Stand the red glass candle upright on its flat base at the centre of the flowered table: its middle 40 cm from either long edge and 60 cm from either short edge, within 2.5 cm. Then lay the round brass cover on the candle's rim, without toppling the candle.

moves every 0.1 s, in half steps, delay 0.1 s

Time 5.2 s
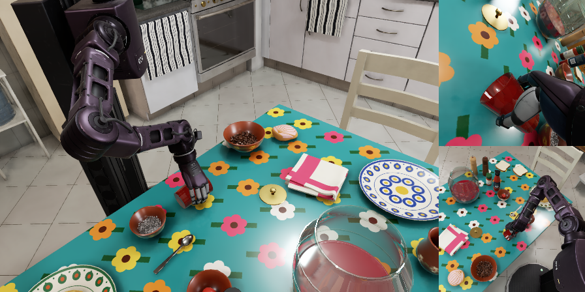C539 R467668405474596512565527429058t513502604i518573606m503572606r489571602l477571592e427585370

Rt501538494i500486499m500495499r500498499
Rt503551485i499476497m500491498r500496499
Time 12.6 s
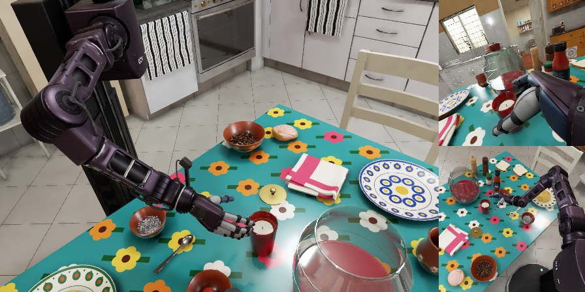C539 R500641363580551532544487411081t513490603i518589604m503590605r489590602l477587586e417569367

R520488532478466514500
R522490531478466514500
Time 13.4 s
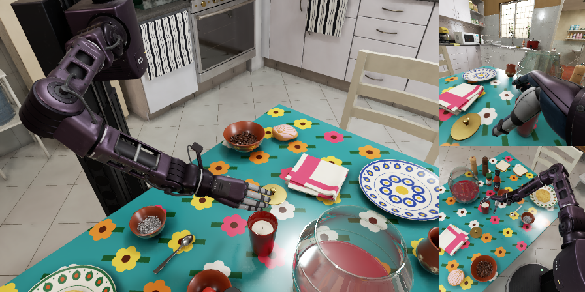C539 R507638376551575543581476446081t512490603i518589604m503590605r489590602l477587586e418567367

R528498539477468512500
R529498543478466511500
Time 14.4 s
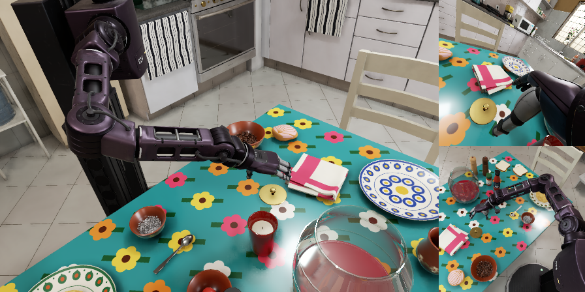C539 R521642394511597523599487505081t512490603i518589604m503590605r489590602l477587586e430583371

R527550544471490511500
R522546536475496508500
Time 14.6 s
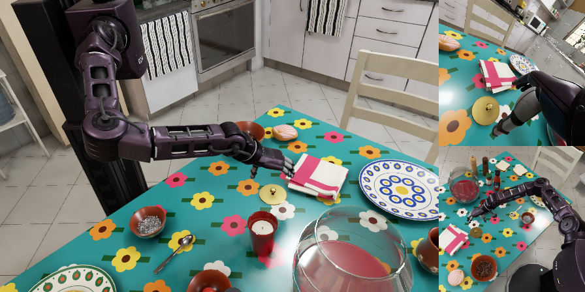C539 R523647399505599514599493513081t512490603i518589604m503590605r489590602l477587586e436588373

R517538527481498507500
R509520515488500503500
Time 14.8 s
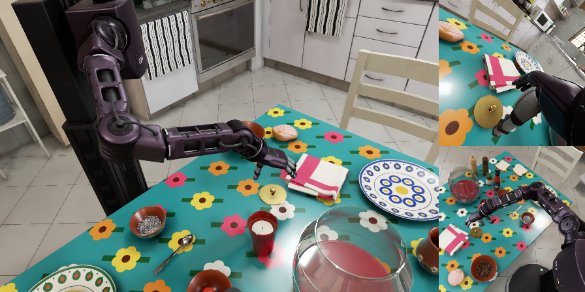C539 R526652402502600505599498515081t512490603i518589604m503590605r489590602l477587586e440593376

R502508508
hold
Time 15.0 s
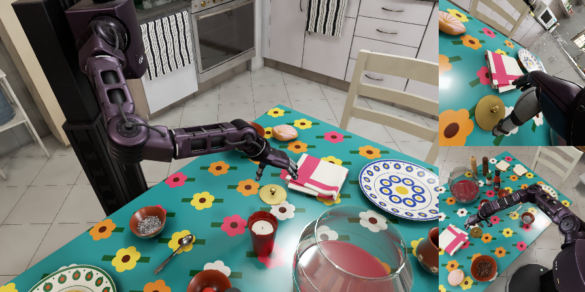C539 R527654404500600500599500515081t512490603i518589604m503590605r489590602l477587586e442595378

hold
hold
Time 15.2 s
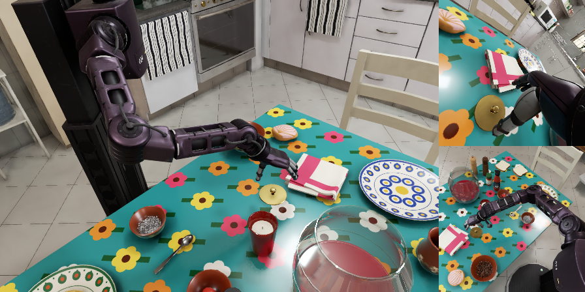C539 R527655404500600500599500515081t512490603i518589604m503590605r489590602l477587586e442595378

R498498501
hold
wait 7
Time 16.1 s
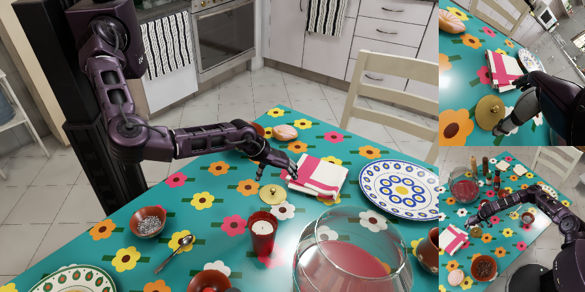C539 R527654404500600500599500515081t512490603i518589604m503590605r489590602l477587586e442595378

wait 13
R498518501t500507502i500496501m500495500r500494500l500496502
R497534502t500517502i500488501m500488500r500487500l500490505
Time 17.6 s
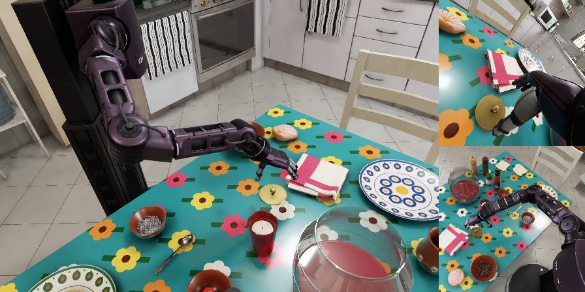C539 R527655404500600500599500515081t513491603i518588605m503589605r489589602l477586587e442596379

R497544502t500516501i500487501r500487500l500490505
R498542501t500512500i500489500m500489500r500487500l500488503
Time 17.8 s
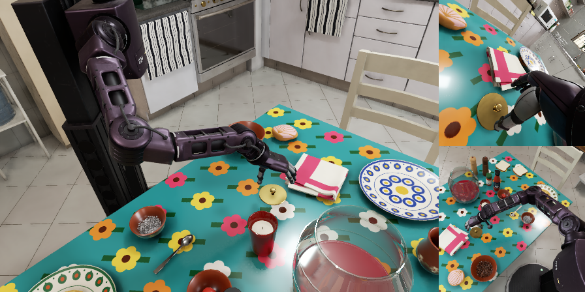C539 R527659404500600500599500515069t513500605i518580606m503582605r489581602l477579590e442597379

R497540502t500509500i500490500m500488500r500487500l500489501
R497532502500500500500t500505500i500489500m500488500r500493500l500495500
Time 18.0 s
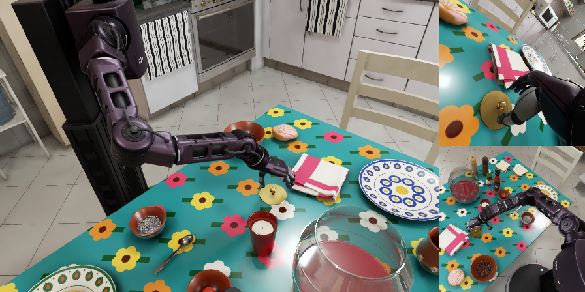C539 R527663404500600500599500515056t513507605i518574606m503576605r489574602l477572592e443599380

R498524501t500505500i500496500m500495500r500495500l499497500
R498518501t500504500i500496500m500495500r500497500
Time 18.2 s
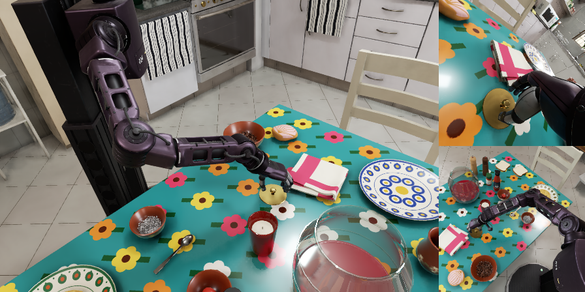C539 R526666404500600500599500515045t513511605i518567606m503568606r489568602l477568592e443600381

Rt501510499i500496499m500497499
Rt500502500i500498500m500497500
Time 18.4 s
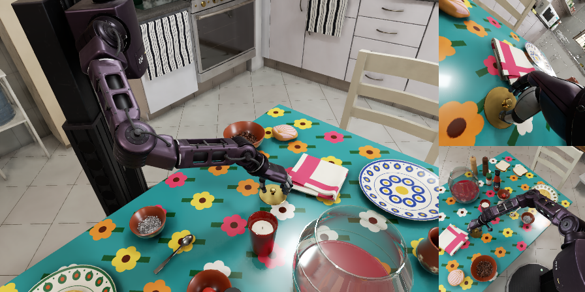C539 R526668403500600500599500515041t513513605i518566606m503567606r489566602l477567592e443601382

Rt501511498i500493499m500496499
Rt500497500i500501500m500499500
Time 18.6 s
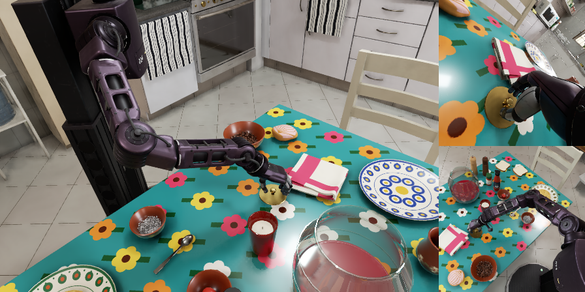C539 R526668403500600500599500515035t513517604i518564605m503565605r489565602l477567592e443601382

hold
hold
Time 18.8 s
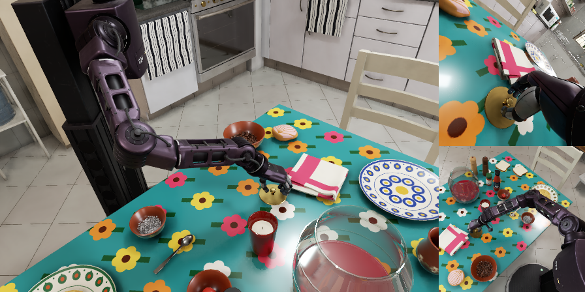C539 R526668403500600500599500515031t513519604i518562605m503563605r489565602l477567592e443601382

Rt499510500i500488500m500489500r500488500l500490500
Ri500488500
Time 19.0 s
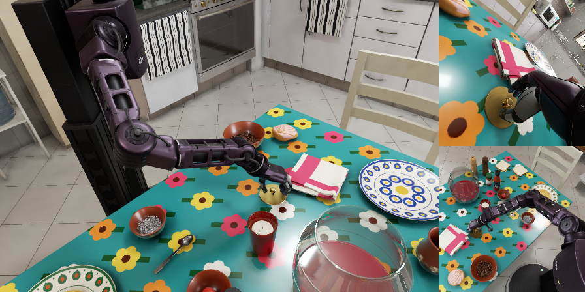C539 R526668403500600500599500515036t513515604i518564605m503564605r489565602l477567592e443601382

Rt500511500i500488500m500488500r500488500l500490499
Rt500501500i500499500m501500500r500494500l500492499
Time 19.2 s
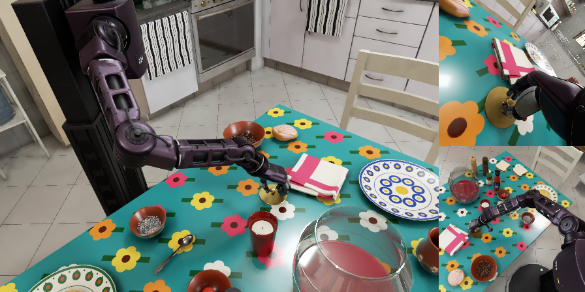C539 R526668403500600500599500515017t512525604i518554605m503554605r489555602l477558592e443601382

Rt501505498i500497499m500499499r500494500l500492500
Rt501510497i499495498m500499499
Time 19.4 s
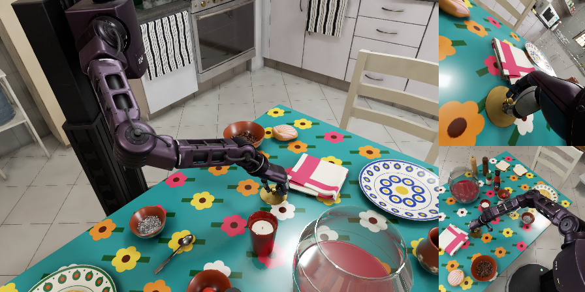C539 R526668403500600500599500515016t512525605i518553606m503553605r489551602l476554591e443601382

R500490500i499494498m500497499r500496500
R499470498t500506499r500498500
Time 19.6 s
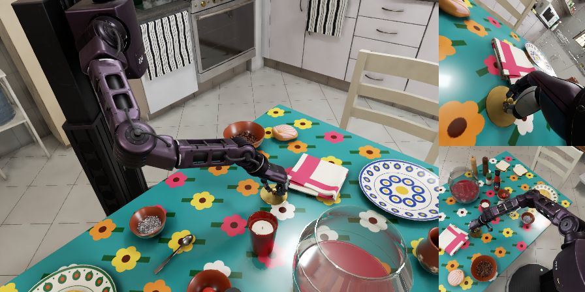C539 R526668403500600500599500515012t513528604i518552605m503553605r489548602l477550592e443601382

R498446497l500499500
R497424495
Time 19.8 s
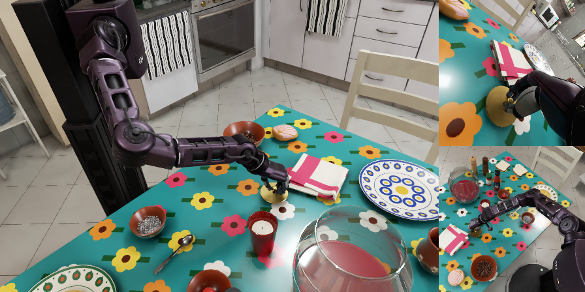C539 R526664403500600500599500515012t512528604i517552605m503553605r489547602l477549592e443600381

R494408490t501507498m500497500
R493396481t501508498
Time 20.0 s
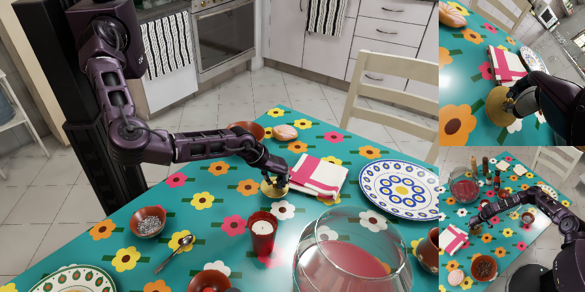C539 R526657402500600500599500515012t512528604i517552605m503553605r489547602l477549592e442597379

R488398465i500494498m500497499
R482408448t501510497
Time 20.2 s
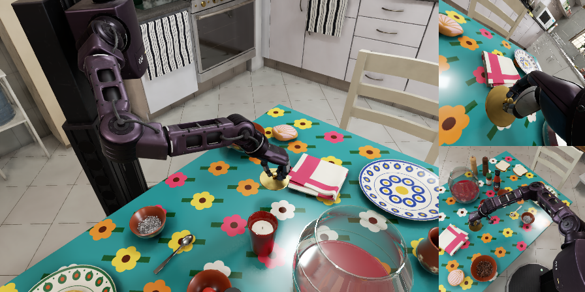C539 R525646400500600500599500515012t512528604i517552605m503552605r489547602l477549592e440592376

R477428427
R471452410i500493499m500496499r500499500l500499500
